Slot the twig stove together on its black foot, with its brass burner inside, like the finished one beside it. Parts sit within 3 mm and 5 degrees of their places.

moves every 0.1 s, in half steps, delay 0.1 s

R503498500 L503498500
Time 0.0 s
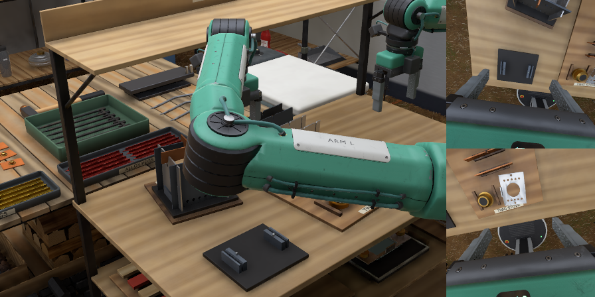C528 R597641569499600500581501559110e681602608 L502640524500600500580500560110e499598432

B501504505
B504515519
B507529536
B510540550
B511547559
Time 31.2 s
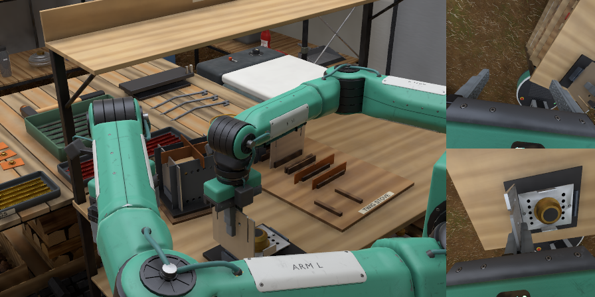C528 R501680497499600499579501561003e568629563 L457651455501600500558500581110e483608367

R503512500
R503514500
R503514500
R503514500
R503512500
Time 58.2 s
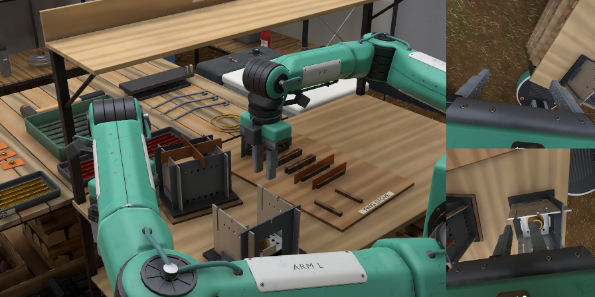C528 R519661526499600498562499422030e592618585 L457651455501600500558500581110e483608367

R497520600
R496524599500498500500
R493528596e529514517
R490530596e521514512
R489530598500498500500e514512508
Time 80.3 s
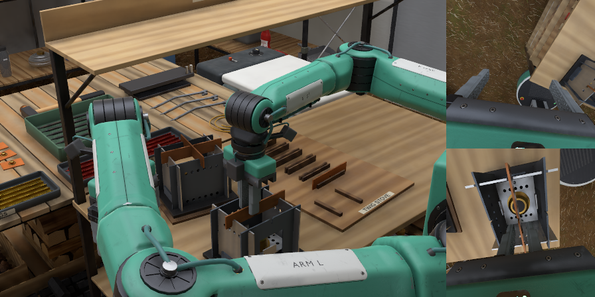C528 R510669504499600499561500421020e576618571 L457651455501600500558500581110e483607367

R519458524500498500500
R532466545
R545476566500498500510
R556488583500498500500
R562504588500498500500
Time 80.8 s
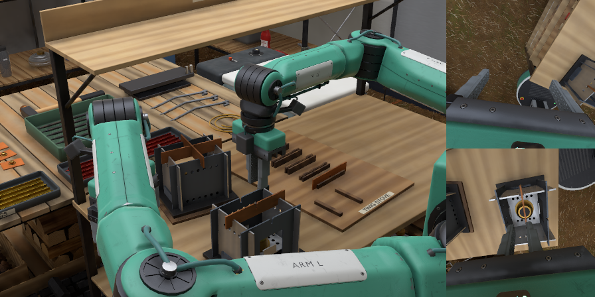C528 R516659513499600499562500421020e584613578 L457651455501600500558500581110e483607367

R564516590500498500500
R561526587
R559534585501498499500
R559542583501496499500
R556546580
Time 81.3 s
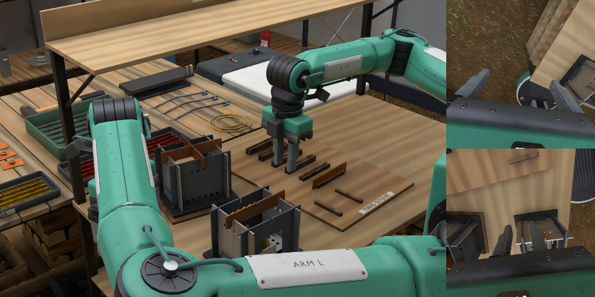C528 R532664537498600499563500423030e607619594 L457651455501600500558500581110e483607367

R556550580500498500500
R556552580500498500500e585524524
R556552580500498500500e587518520
R555550578500498500500e582520516
R552546576
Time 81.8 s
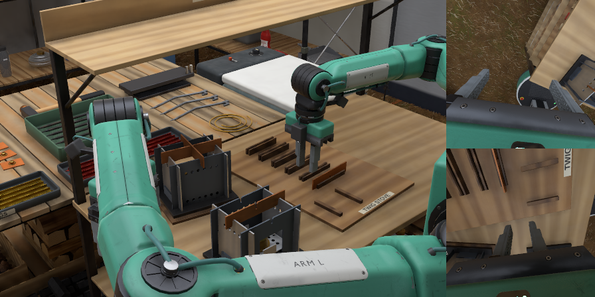C528 R547678560498600499565500424030e632626601 L457651455501600500558500581110e483607367

R551544574500498500500
R543536562
R535526545501498499500
R520514525
R507506510
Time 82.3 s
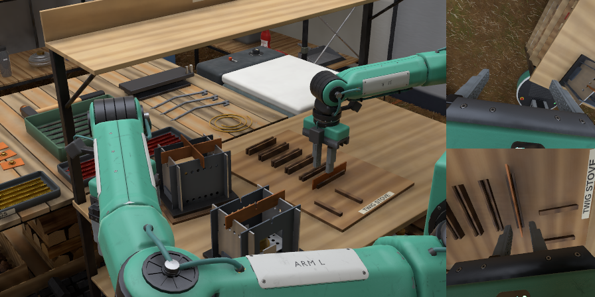C528 R560689577499600499567500425030e650631603 L457651456500600500558500581110e483608367

R501500501
hold
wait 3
R500498497
hold
hold
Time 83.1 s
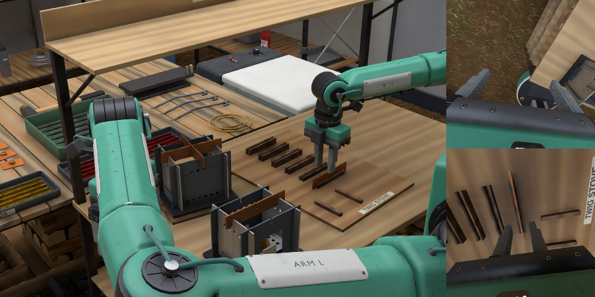C528 R560690579499600499567500426030e651631603 L457651456500600500558500581110e483608367

hold
R501508499499500501500
R503516500
R503522500
R501524499
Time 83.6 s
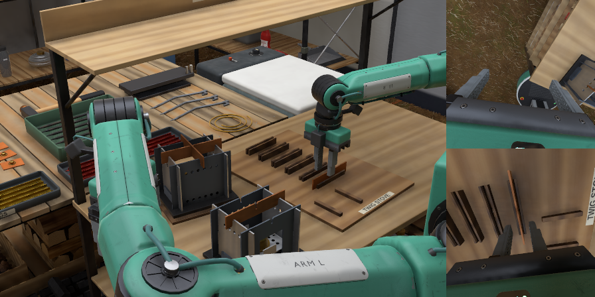C528 R560693579498600499567500426030e652632603 L457651456500600500558500581110e483608367

R501520499
R500514500
R500506500
hold
hold
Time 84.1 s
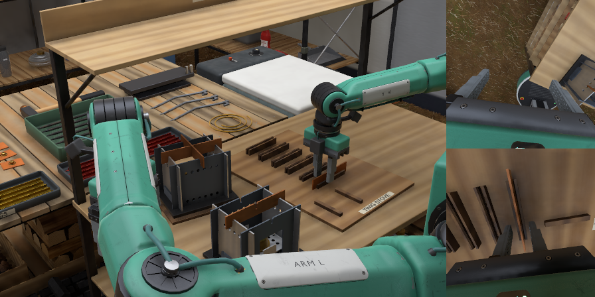C528 R560697579498600499567500426030e651634602 L457651456500600500558500581110e483608367

R501498499501500501470
hold
R503498500500500500500
hold
R501498499
hold
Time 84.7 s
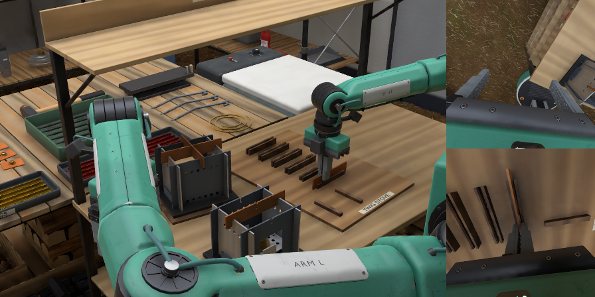C528 R560697579498600499567501426002e652634602 L457651456500600500558500581110e483608367

R501492499
R501480499
R503470500
R503468500
R501476499
R501488499
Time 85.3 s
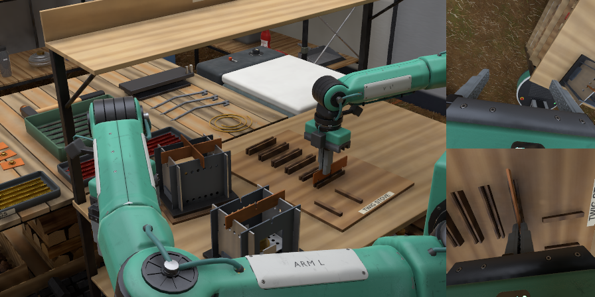C528 R560692579498600499567501426002e652632602 L457651456500600500558500581110e483608367

hold
hold
R494488486500492500500
R488478472500484500500
R481470456500476500500e463484501
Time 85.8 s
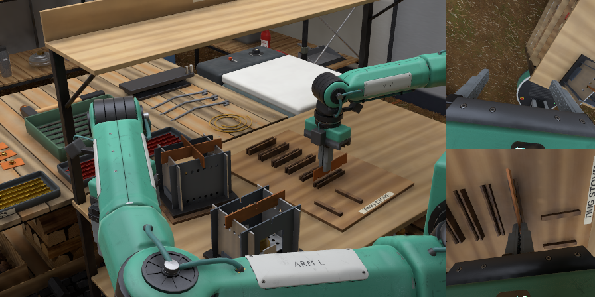C528 R560690578498600499569500427002e651631603 L457651456500600500558500581110e483608367

R475464445500470500500
R471458438500466500500
R469458437500464500500
R469456434500464500500
R469458434500464500500
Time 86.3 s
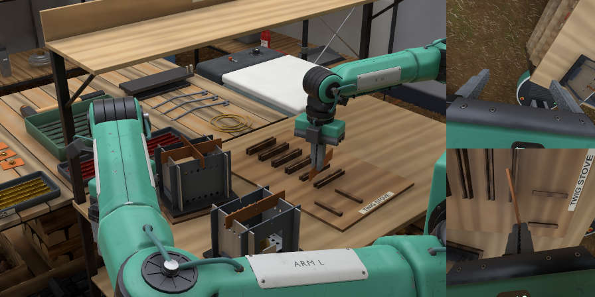C528 R552680563499600499586501450002e638627602 L457651456500600500558500581110e483608367

R469458434501462501500
R468458435501464501500
R469458437500464500500e430478480
R468460435500464500500e430476477
R465462435500464500500e432480476
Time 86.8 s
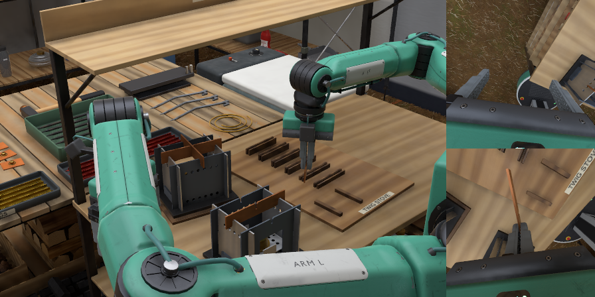C528 R543669545499600499599501483002e620622599 L457651455500600500558500581110e483607367

R465464435500464500500e430482471
R465468435499464501500e432484467
R464472434499464501500e432488464
R464478434501464501500e430492460
R462482433501464501500e433488457
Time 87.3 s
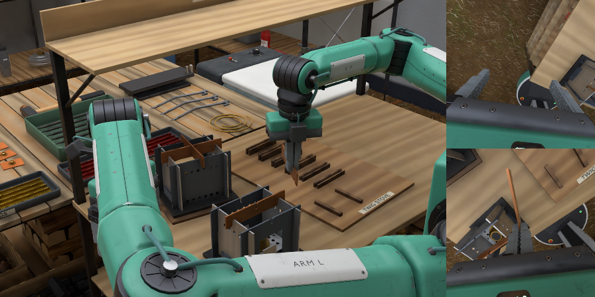C528 R533660527499600499598501518002e601617590 L457651455501600500558500581110e483607367

R461492434499464501500
R458496434499464501500
R461502437500466500500
R465508444501470501500
R474510458500476503500
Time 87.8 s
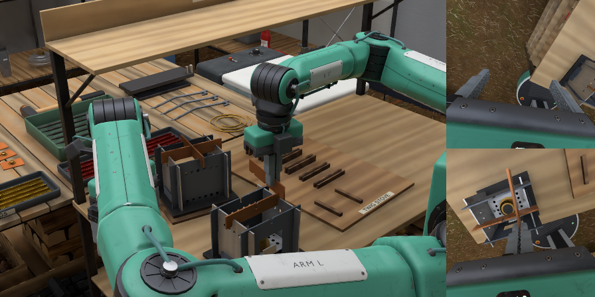C528 R521659509500600499587501550002e583615578 L457651455501600500558500581110e483607367

R483506472499484501500
R493502487
hold
hold
hold
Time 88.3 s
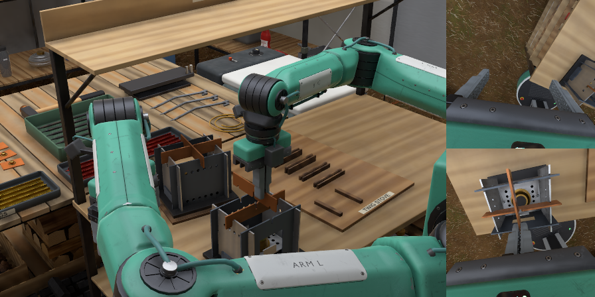C528 R516661502499600498579502561002e577617573 L457651455501600500558500581110e483607367

hold
hold
R504498501
hold
R504498501
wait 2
R506506500501498501500
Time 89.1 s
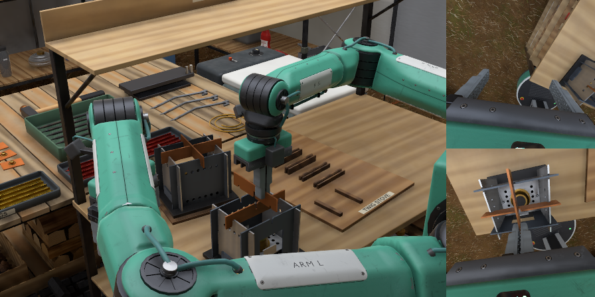C528 R516661502499600498580502561002e578617573 L457651455501600500558500581110e483607367

R508514500
R508516500500498500500
R506516500
R503518500
R503518500
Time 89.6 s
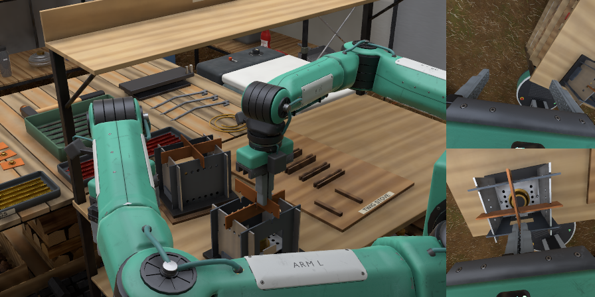C528 R517665502499600499579502562002e578619573 L457651455501600500558500581110e483607367

R503520500
R503520500
R503518500
R503516500
hold
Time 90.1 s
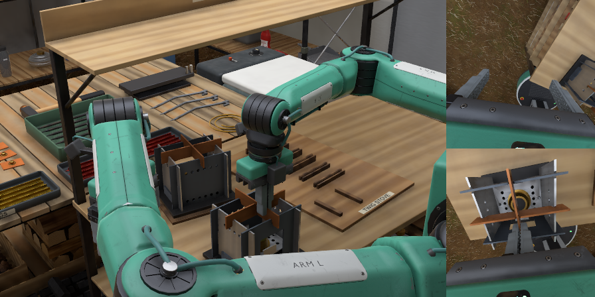C528 R517671502499600499579502562002e578622574 L457651455501600500558500581110e483607367

hold
hold
R503502500501500499518
hold
hold
hold
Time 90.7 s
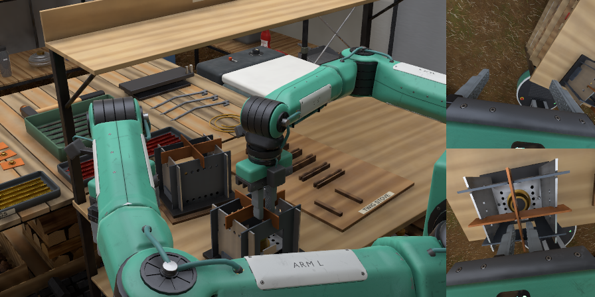C528 R517672502500600499579501562020e577623573 L457651455501600500558500581110e483607367

R501486501
R501466501
R506450500
R511442500
R527438501499500501510
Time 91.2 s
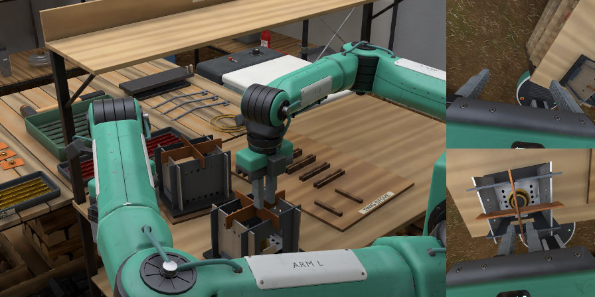C528 R518664502500600499579501562020e578619573 L457651455501600500558500581110e483607367

R544432501
R550440501500500500500
R544456501
R528476500
R513490501
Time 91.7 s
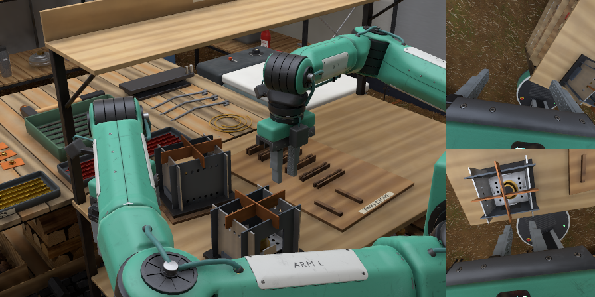C528 R528649502499600499579502562030e582611576 L457651455501600500558500581110e483607367

hold
hold
hold
hold
hold
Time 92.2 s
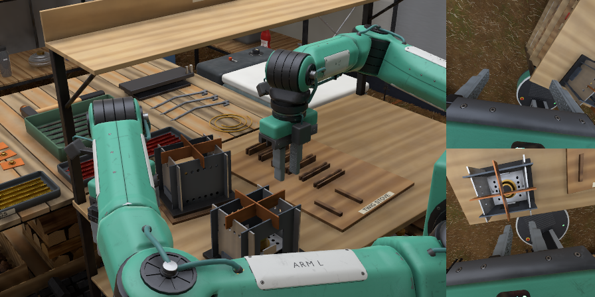C528 R528649502499600499579501562030e583611577 L457651455501600500558500581110e483607367

hold
hold
hold
hold
hold
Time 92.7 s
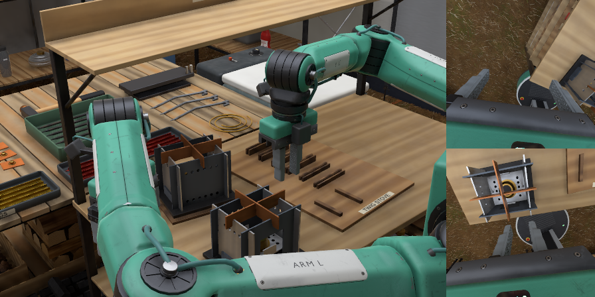C528 R528649502499600499579501562030e583611577 L457651455501600500558500581110e483607367

done
